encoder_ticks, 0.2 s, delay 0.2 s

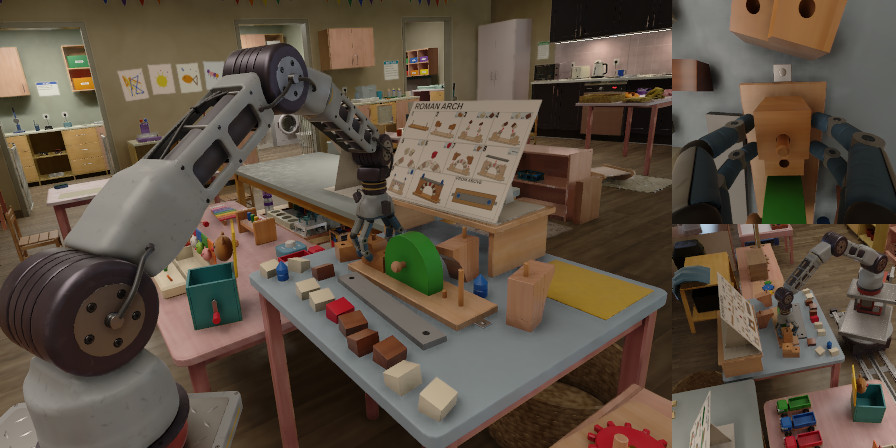R joints 32 52 70 0 57 25, 902 -364 57, 0 1 -100, 55 -84 0, 60, tips 18 -39 146, 18 37 146, -18 37 147, -18 -37 147. Torso joints 332. Base. Camera -126 -319 472, 95 5 -31, 2 -100 -9
2407,2645,2849,2053,2699,2334,60,18,-39,146,18,37,146,-18,37,147,-18,-37,147,332,0,0,2048

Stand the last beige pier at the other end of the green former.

2405,2628,2836,2053,2730,2272,68,18,-41,146,18,42,146,-18,42,146,-18,-42,147,332,0,0,2048
